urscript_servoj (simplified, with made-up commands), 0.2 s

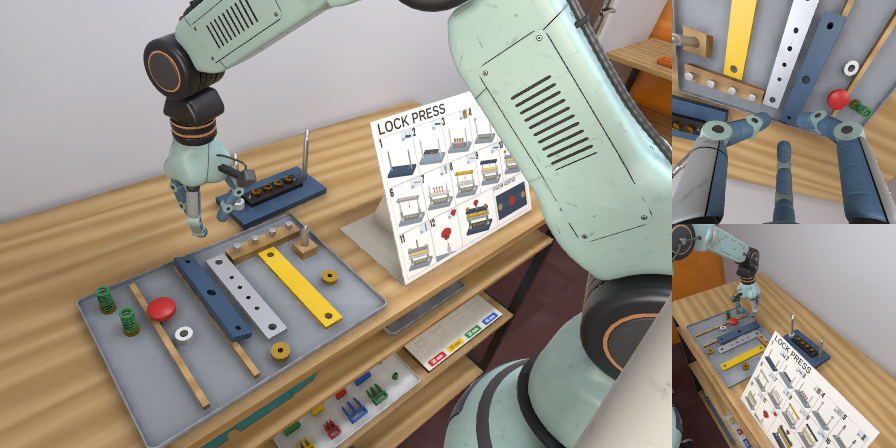R joints -23 36 87 -3 53 -57, 518 215 138, 1 0 -100, 15 99 0, 35, tips 0 -26 147, 22 13 147, -22 13 146. Torso joints 309. Base. Camera -29 428 612, 57 -52 -64, -61 -79 9
servoj([-0.3935, 0.6230, 1.5108, -0.0527, 0.9172, -0.9961])
rq_move(191)
set_thumb([0.000, -0.026, 0.147])
set_index([0.022, 0.013, 0.147])
set_middle([-0.022, 0.013, 0.146])
set_torso([0.309])
set_base([0.000, 0.000, 0.0000])

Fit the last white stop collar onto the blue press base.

servoj([-0.4692, 0.6289, 1.5899, -0.0613, 0.8442, -0.9859])
rq_move(192)
set_index([0.022, 0.012, 0.147])
set_middle([-0.022, 0.012, 0.146])
set_base([0.000, 0.000, 0.0001])
